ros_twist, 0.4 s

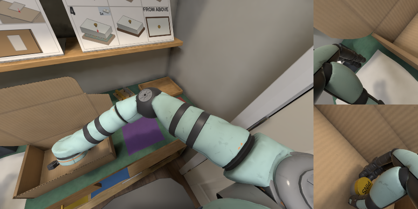R 435 193 18, 0 0 -100, 99 14 0, 30, tips 12 17 104, 18 58 105, 4 61 105. L 346 441 119, 0 0 -100, -100 0 0, 81, tips 13 10 103, 18 -89 104, 3 -89 105. Base. Head -20 40. Camera 150 -26 543, 61 -27 -74, -34 -94 5

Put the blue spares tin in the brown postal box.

right_twist: {linear: {x: 0.000, y: 0.000, z: 0.000}, angular: {x: 0.00, y: 0.00, z: 0.00}}
right_gripper: {position: 0.047}
right_thumb: {thumb_x: 0.000, thumb_y: -0.011, thumb_z: 0.000}
right_index: {index_x: 0.000, index_y: 0.014, index_z: 0.000}
right_middle: {middle_x: 0.000, middle_y: 0.015, middle_z: 0.000}
left_twist: {linear: {x: 0.000, y: 0.000, z: 0.000}, angular: {x: 0.00, y: 0.00, z: 0.00}}
left_gripper: {position: 0.081}
left_thumb: {thumb_x: 0.000, thumb_y: 0.000, thumb_z: 0.000}
left_index: {index_x: 0.000, index_y: 0.000, index_z: 0.000}
left_middle: {middle_x: 0.000, middle_y: 0.000, middle_z: 0.000}
cmd_vel: {linear: {x: 0.000, y: 0.000}, angular: {z: 0.000}}
head: {pan: 0.00, tilt: 0.00}
